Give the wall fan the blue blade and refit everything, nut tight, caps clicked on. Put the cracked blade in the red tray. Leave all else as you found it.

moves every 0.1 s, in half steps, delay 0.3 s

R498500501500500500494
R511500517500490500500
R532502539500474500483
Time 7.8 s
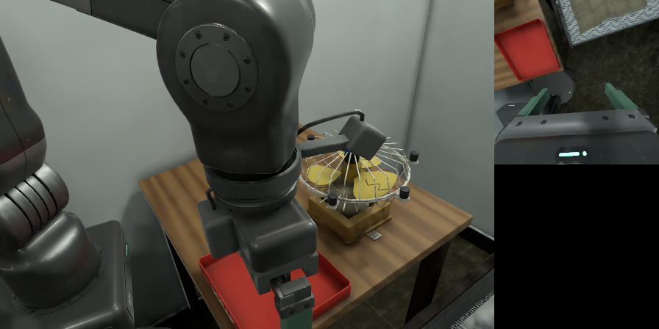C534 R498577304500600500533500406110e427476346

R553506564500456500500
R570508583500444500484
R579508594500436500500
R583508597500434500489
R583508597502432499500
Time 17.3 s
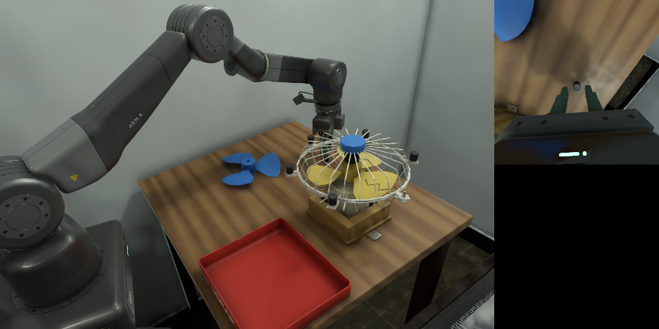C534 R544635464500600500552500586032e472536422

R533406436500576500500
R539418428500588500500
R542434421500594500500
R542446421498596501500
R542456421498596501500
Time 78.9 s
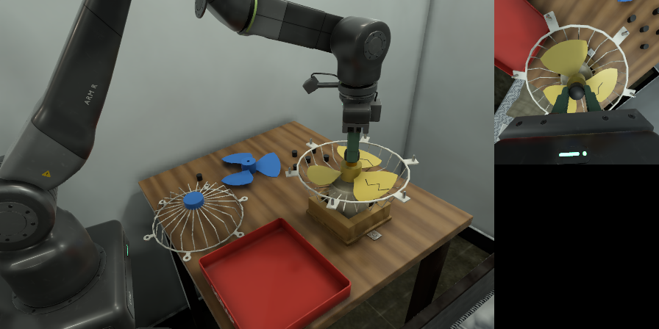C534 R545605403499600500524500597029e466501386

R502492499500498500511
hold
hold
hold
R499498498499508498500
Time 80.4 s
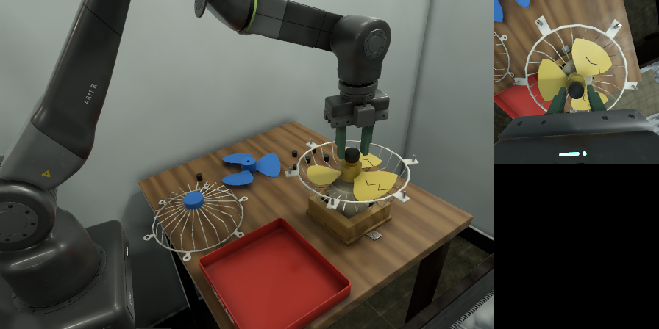C534 R545604403500600500600500492040e466501386

R497498499500618500500
R498498501500618500500
R498500501500618500500
R499500498500618500500
R499498498500618500500
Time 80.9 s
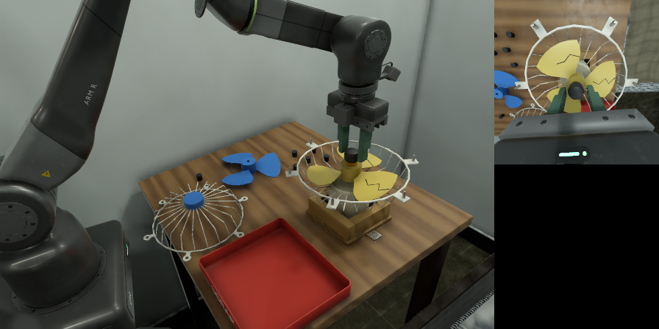C534 R545605403500600500526500404040e466501386

R497498499500618500500
R497500499500618500500
R497500499500618500500
R499498498500618500500
R499498498500618500500
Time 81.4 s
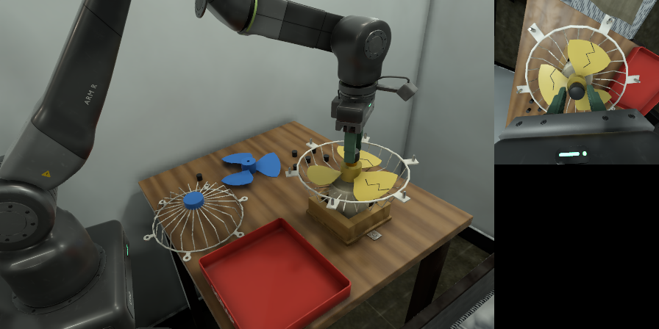C534 R545605403500600500433500426040e466501386

R499498498500618500500
R497500499499616498500
R498500501499608498500
R498498501500592500460
R499498498500556500500
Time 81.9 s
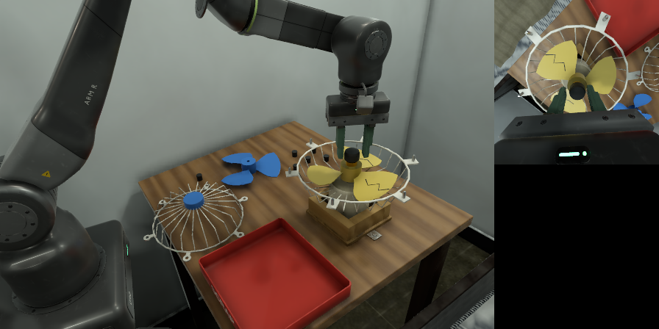C534 R545605403500600500407500537040e466501386

hold
hold
hold
hold
hold
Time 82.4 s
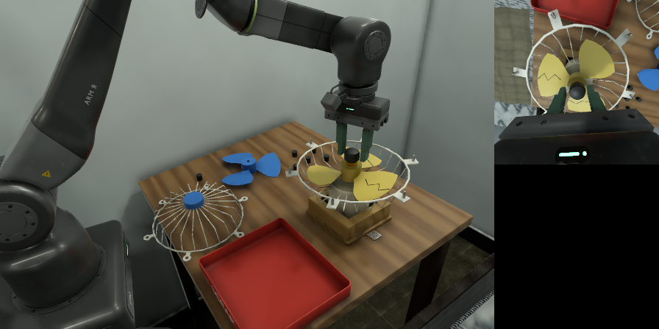C534 R545605403500600500425500566030e466501386

hold
R499498498500458500500
R499498498500414500500
R499498498500392500500
R501498497500384500500
R501498497500380500500
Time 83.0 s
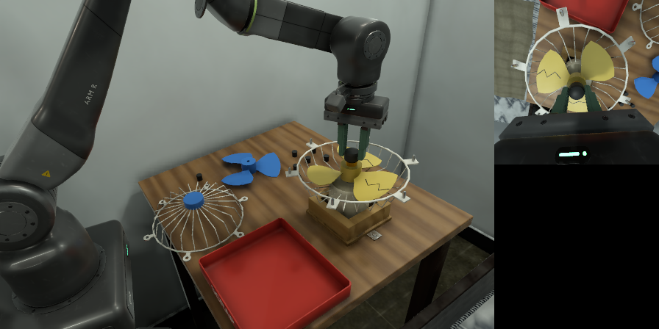C534 R545605403500600500405500530030e466501386

R501496497500380500500
R501496497500380500500
R501496497500380500500
R501496497500380500500
R502496499500382500500
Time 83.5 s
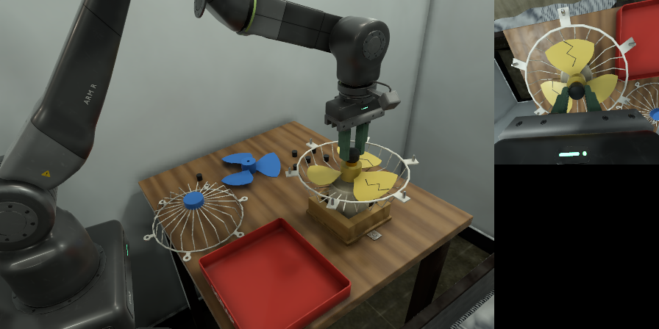C534 R545605403500600500423500436030e466501386

R502496499500382500500
R502496499500380500500
R502496499500380500500
R502494499500380500500
R502494499500380500500
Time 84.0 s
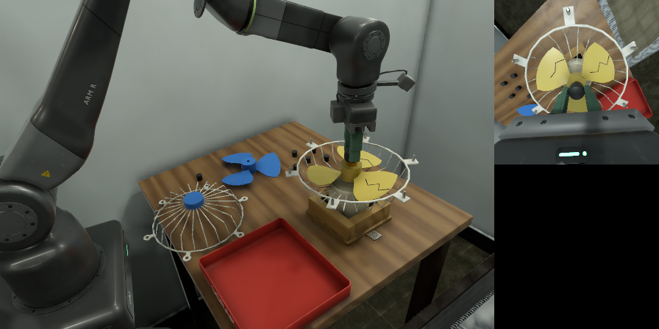C534 R545605403500600500534500406030e466501386

R502494499500380500500
R502494499500380500500
R502494499500380500500
R502494499500380500500
R500494500500380500500
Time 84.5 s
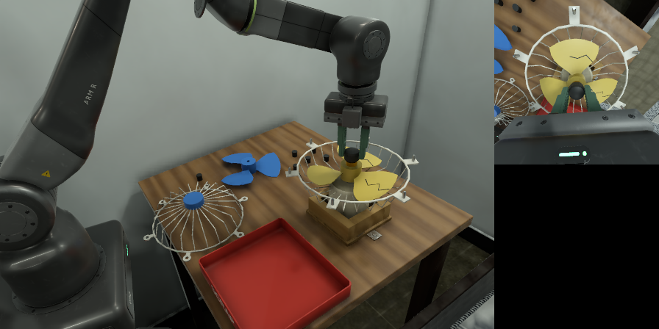C534 R545605403500600500599500489030e466501386

R500494500500382500500
R500492500500382500500
R499496498500390500500
R499498498500408500500
R499498498500446500500
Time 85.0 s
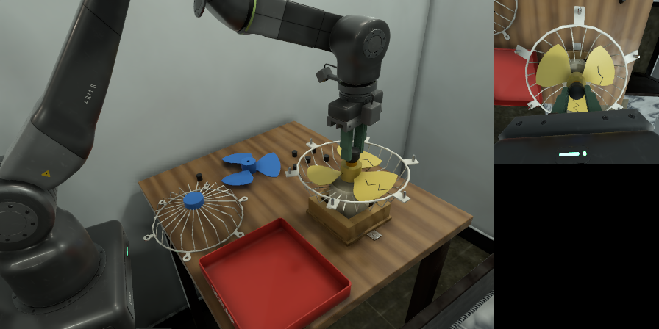C534 R545604403500600500554500584030e465501386

R499498498500480500500
hold
hold
R498478504500502500507
R495462515500506500500
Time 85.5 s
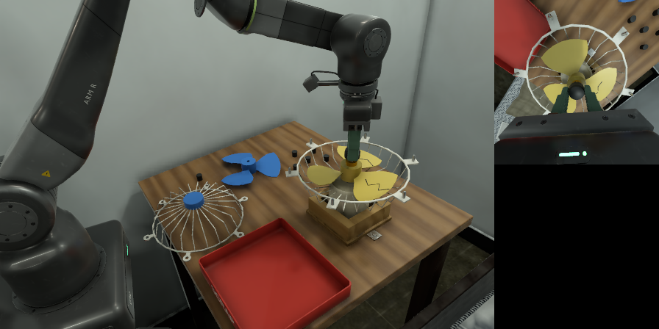C534 R545604403500600500522500597030e466501386

R486474549502518499500
R479498582502530499500
R474520604500536500500
R471532611500538500500
R469540612500540500500
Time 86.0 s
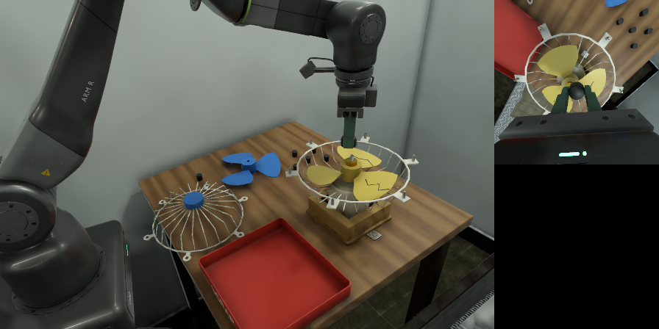C534 R543600413500600500535500594030e463500390

R471542611502540499500
R473544610502540499500
R472546608500540500500
R472546608500540500500
R472548608502538499500
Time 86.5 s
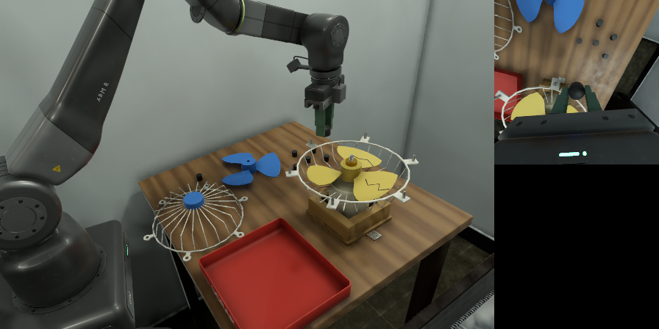C534 R536611444500600500567500574030e462509407

R473550607502538499500
R474556604503538501500
R474566597503536501500
R477574586500532500500
R485578562500522500500
